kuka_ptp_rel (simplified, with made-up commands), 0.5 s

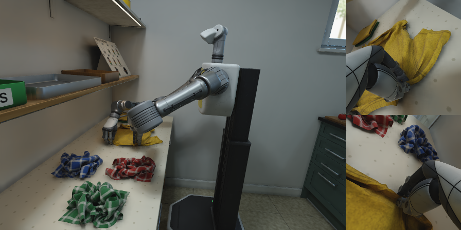R joints 47 15 -46 80 62 -64 -28, 652 67 816, 1 4 -100, 17 98 4, 0, tips 18 47 132, 25 59 136, 6 57 135, -11 52 132. L joints 53 53 -85 123 50 -35 9, 477 64 818, 1 -4 -100, -18 98 -4, 0, tips 18 -48 132, 21 -62 136, 6 -58 134, -11 -55 132. Torso joints 751. Base. Camera 215 1144 1313, 6 -96 -26, -99 -8 7

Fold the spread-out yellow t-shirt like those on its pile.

R: PTP_REL {A1 -0.84, A2 1.76, A3 -0.69, A4 12.40, A5 -9.68, A6 -0.73, A7 7.38}
R: SET_thumb({thumb_x 1.0, thumb_y 0.2, thumb_z -0.8})
R: SET_middle({middle_x -0.5, middle_y -1.1, middle_z 0.0})
L: PTP_REL {A1 4.72, A2 5.71, A3 1.47, A4 6.55, A5 5.32, A6 -2.06, A7 0.52}
L: SET_ring({ring_x 0.0, ring_y 1.1, ring_z 0.1})
